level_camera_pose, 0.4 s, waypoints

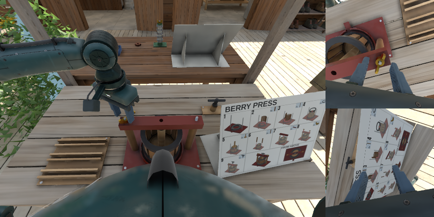R 460 237 229, 0 94 35, 57 28 -77, 52. L -123 334 265, 0 100 0, -87 0 49, 44. Base. Head 0 49. Camera 579, 0 75 66, 100 0 0
R615559307500594535557528423052 L469584316500600500413500549044 B500500500 E500500

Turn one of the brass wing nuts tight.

L469586316500600500420500560044
